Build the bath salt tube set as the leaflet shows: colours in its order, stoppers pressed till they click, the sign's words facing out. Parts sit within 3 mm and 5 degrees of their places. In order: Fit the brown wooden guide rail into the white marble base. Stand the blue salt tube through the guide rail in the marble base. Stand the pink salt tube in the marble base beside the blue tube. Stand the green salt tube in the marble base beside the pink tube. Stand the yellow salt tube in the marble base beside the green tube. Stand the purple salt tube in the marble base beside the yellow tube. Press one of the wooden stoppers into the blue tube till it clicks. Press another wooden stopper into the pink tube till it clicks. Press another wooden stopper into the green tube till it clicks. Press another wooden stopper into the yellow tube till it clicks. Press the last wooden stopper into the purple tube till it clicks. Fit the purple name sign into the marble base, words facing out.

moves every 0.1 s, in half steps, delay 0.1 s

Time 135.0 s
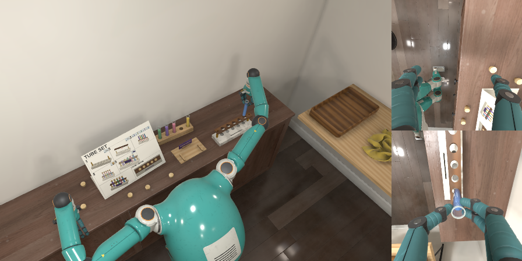C551 R589845581500600501444499583014t500485645i512514646m488517647e595813511 L365859391500600500444500583126t500575645i512426647m488426647e398818326

R502524496
R500530500
R500536500
R500544500
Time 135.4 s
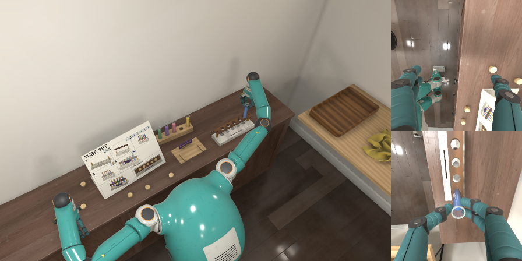C551 R590850580501600502444499583014t500485645i512514646m488517647e598815509 L365859391500600500444500583126t500575645i512426647m488426647e398818326

R500550500
R500544500
R500532500
R500524500
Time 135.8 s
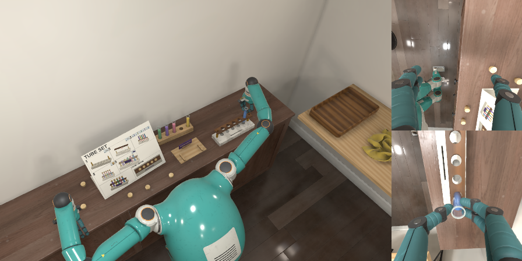C551 R590860580501600502444499583014t500485645i512514646m488517647e601816507 L365859391500600500444500583126t500575645i512426647m488426647e398818326

R500518500
R500516500
R500516500
hold
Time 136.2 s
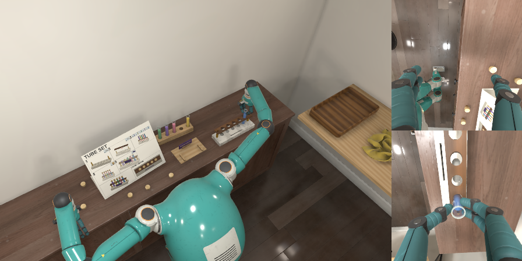C551 R590865580501600502444499583014t500485645i512514646m488517647e601816506 L365859391500600500444500583126t500575645i512426647m488426647e398818326

R500502500
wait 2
Rt500506498i500496499m500494498
R500498500t500501500i500499500m500499500
Rt500498500i500501500m500501500
Rt500498500i500503500m500503500
Rt500497500i500504500m500504500
